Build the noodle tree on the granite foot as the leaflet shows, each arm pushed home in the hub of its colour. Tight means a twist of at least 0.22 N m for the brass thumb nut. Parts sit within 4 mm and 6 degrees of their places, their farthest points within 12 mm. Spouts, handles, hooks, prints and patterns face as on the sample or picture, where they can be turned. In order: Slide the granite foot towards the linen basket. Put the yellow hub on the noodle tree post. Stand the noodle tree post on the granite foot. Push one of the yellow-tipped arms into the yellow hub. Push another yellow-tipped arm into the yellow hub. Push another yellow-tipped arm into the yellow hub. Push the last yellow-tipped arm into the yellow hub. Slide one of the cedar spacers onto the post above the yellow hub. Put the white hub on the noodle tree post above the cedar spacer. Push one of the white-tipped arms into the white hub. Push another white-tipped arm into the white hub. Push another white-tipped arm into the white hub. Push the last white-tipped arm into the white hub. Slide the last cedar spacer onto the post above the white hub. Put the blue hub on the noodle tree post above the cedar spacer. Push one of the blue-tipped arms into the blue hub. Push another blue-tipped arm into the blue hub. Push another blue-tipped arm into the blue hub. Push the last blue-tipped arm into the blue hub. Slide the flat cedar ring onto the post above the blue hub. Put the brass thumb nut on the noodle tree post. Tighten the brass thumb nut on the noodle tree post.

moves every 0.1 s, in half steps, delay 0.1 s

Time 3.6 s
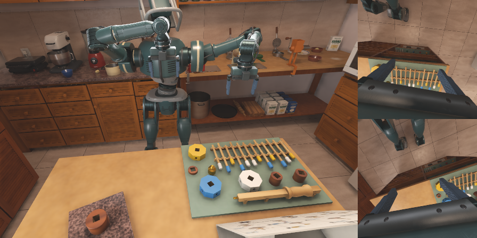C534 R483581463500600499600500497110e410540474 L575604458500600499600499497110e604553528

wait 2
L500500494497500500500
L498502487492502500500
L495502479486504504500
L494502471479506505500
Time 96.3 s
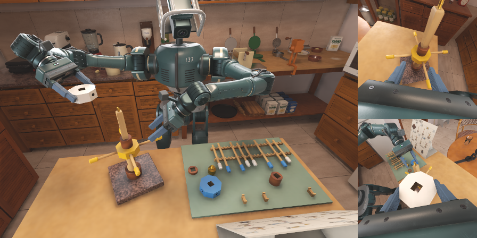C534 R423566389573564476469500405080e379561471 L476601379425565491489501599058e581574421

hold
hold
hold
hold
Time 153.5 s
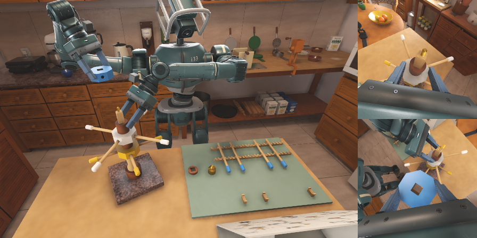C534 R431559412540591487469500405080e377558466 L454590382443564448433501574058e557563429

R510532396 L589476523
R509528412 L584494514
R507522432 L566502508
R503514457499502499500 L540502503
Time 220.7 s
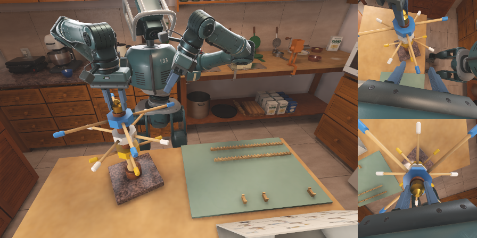C534 R450575381500600501402500518034e400526435 L491566398451587502504500600058e566551444

R500496503500614500500e499496504
R500496503500612500500
R499496501501612499500e494500500
R500496500501614499500e496502499
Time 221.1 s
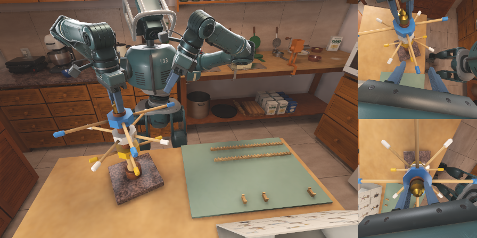C534 R450575381502600500447501585034e400526436 L491566398451587502504500600058e566551444

R500496500501612499500e496502499
R501496501500614500500
R501496501500610500500
R501496501500586500500
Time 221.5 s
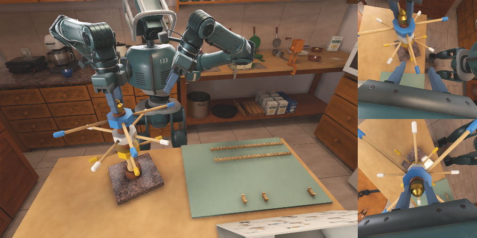C534 R450575381502600499525501597034e399525437 L491566398451587502504500600058e565551444

R501496501500562500500
R500496500501532499500
R499496501501512499500
hold
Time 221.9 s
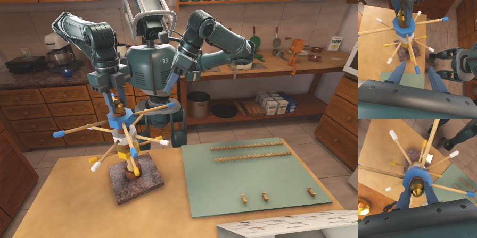C534 R450575381502600498559500581034e401523439 L491566398451587502504500600058e565551444

hold
R501498501500500500515
hold
hold
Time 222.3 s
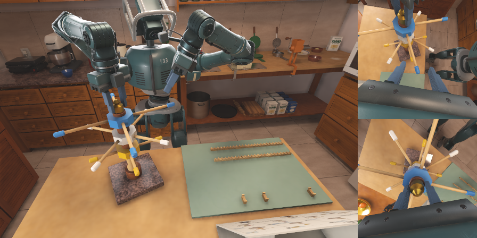C534 R451575381502600498560501580044e401523439 L491566398451587502504500600058e565551444

hold
R500502500503494500500
R500500500500470500500
R499500501500442500500
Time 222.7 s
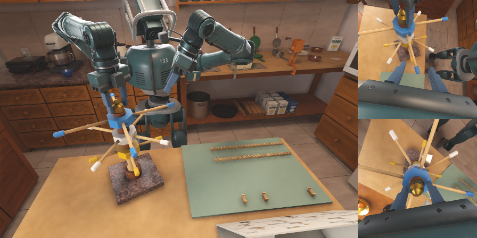C534 R451575381502600499557500582049e401523439 L491566398451587502504500600058e565551444

R497500500500412500500
R499502499500392500500
R500502500500382500500
R500500500500380500500
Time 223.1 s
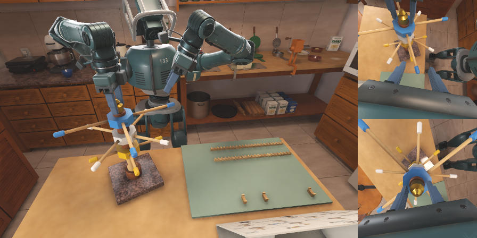C534 R450575381502600500493500600049e398527436 L491566398451587502504500600058e565551444

R500500500500382500500e494518486
R499500499500380500500
R500500500499380499500
R500500500499380499500
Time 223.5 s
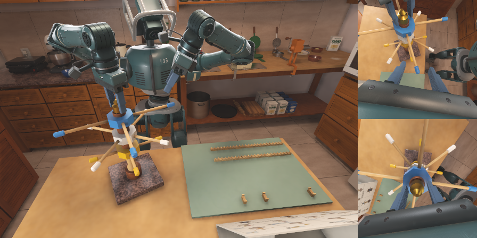C534 R450575381501600501420500560049e397531432 L491566398451587502504500600058e565551444

R500500500500380500500
R500500500500380500500
R501500499500380500500e500512492
R500500500499380499500
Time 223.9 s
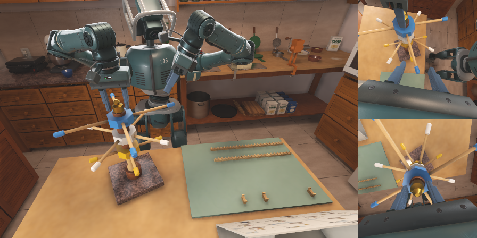C534 R450575381500600501403500477049e395536429 L491566398451587502504500600058e565551444

R500500500500380500500
R500500500500380500500
R501500499500380500500
R500500500500380500500
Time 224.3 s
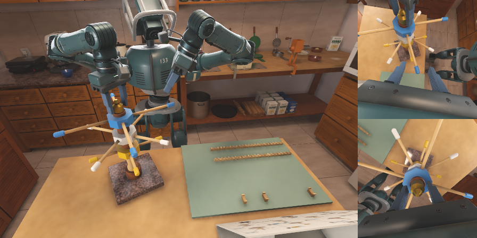C534 R450575381499600500455500411049e395539427 L491566398451587502504500600058e566551444

R501500501500380500500e496510496
R501500501499380499500
R500500500499380499500
R500502500500382500500
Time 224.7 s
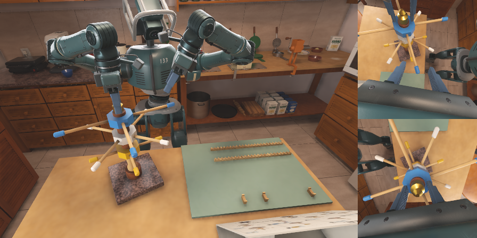C534 R451575381499600498539499408049e394541425 L491566398451587502504500600058e566551444

R500500500500380500500e497502500
R500500500500384500500e497494503
R500498500500408500500
R500500500500436500460
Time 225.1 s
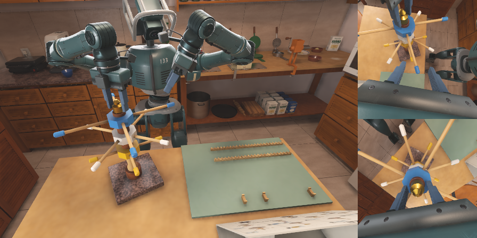C534 R451575381500600498594499467049e393543425 L491566398451587502504500600058e566551444

R500502500500466500460
R500502500500488500460
R500500500500498500463
hold
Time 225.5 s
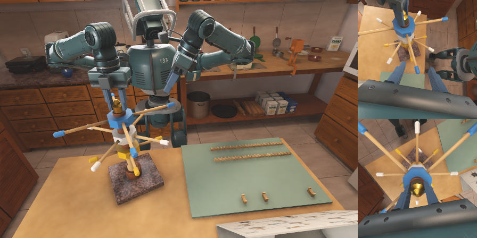C534 R451575381500600498599499489034e393544424 L491566398451587502504500600058e566551444

hold
R500500500500506500500
R500500500500530500500
R500500500500558500500
R500500500500588500500
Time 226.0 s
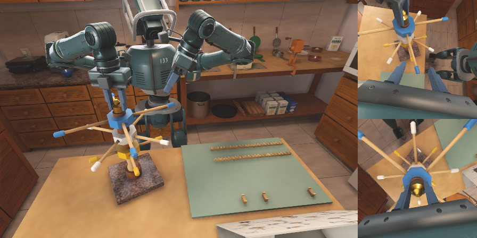C534 R451575381500600498597499475034e393544424 L491566398451587502504500600058e566551444

R500500500500610500500e508480509
R500500500501620501500
R500500500501620501500
R500500500501618501500
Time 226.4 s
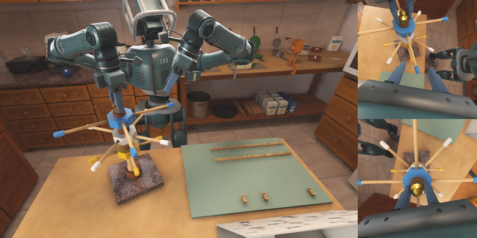C534 R451575381499600498550499414034e394541426 L491566398451587502504500600058e565551444

R500500500500618500500
R499500501500622500500e506480511
R499500501501622501500
R499500501501618501500
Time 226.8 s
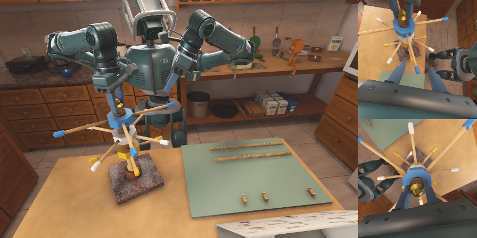C534 R451575381499600500457499410034e395536428 L491566398451587502504500600058e565551444

R500500500501618501500
R500500500500618500500e505480512
R500500500500620500500
R499500501500620500500
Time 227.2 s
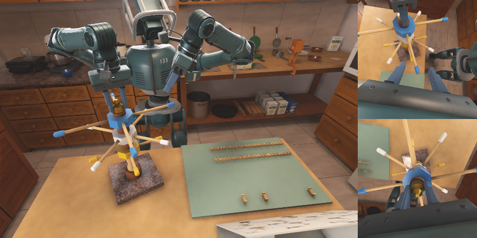C534 R450575381499600501407500464034e396534430 L491566398451587502504500600058e565551444

R499500501500618500500
R500500500500620500500e508478518
R500500500500620500500
R500500500500622500500
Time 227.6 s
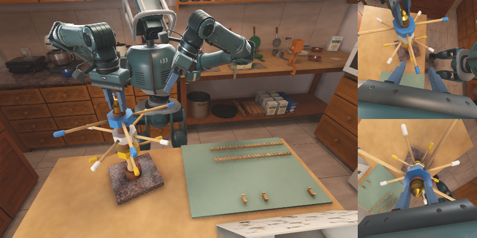C534 R450575381501600501412501548034e397530433 L491566398451587502504500600058e566551444

R500500500501620501500
R500500500501620501500e508488509
R500500500500622500500e499496504
R500500500500620500500
